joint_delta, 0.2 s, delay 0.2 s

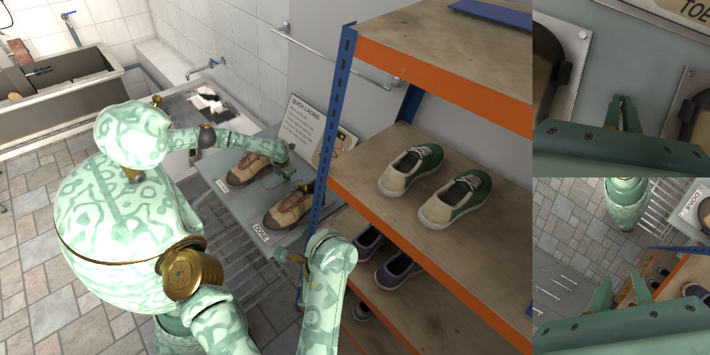R joints 121 96 -88 132 -126 150 -154, 236 -423 288, -12 12 -99, 71 71 0, 34. L joints 73 12 -82 56 82 -81 -105, 605 71 14, 26 2 -96, 7 -100 0, 7. Torso joints 338. Base. Camera 29 -574 974, 39 54 -74, 80 -60 -2

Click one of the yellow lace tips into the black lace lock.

R501499499500505497502500 L499509497523493498517513 B500500500
